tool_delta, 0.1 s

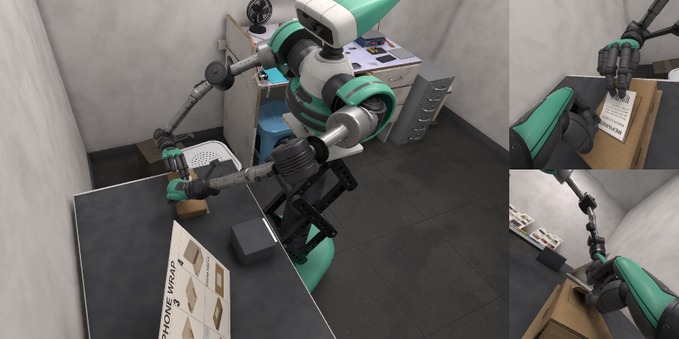R -180 928 897, 35 58 -74, 25 -82 -52, 14, tips 15 32 124, 24 62 126, 6 61 125, -10 40 66, -21 40 59. L -182 948 821, -7 96 27, 94 15 -31, 0, tips 21 -44 80, 17 -48 125, 6 -43 74, -10 -40 66, -22 -39 59. Base. Camera 995, 6 69 72, 100 -9 0

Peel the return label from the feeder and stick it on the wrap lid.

R500500502500500500501t500500500i500500500m500500500r500500499l500500500 L499501502500500500500t500500501i500500500m500500500r500500501l500500501 B500500500
